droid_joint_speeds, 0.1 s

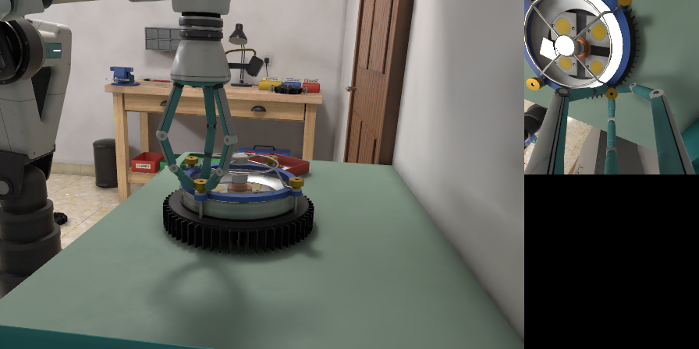R joints 112 69 -87 126 104 -100 154, 489 -305 101, 1 0 -100, -8 -100 0, 19, tips 0 -15 198, 14 8 199, -14 8 199. Torso joints 253. Base. Camera 612 -910 294, -5 96 -28, 100 7 4

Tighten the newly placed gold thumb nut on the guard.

[0.00, 0.00, 0.00, 0.00, 0.00, 0.00, 0.00, 0.88, 0.000, -0.093, 0.025, 0.140, 0.053, 0.046, -0.131, 0.083, 0.046, 0.000, 0.000, 0.000, 0.00]
